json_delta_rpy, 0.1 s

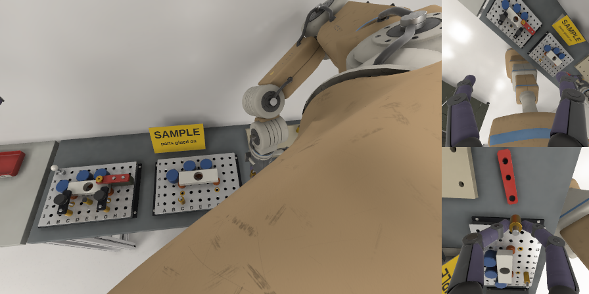R 149 -320 99, 1 0 -100, -74 68 0, 15, tips 0 -16 146, 0 16 146. L 403 76 527, 0 0 -100, 0 -100 0, 126, tips 0 75 146, 0 -74 147. Base. Head -49 60. Camera 58 -54 722, 33 -37 -87, -75 -66 0

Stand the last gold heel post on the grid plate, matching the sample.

{"right": {"position": {"x": 9.6, "y": 24.1, "z": 1.1}, "grip": 0.00}}
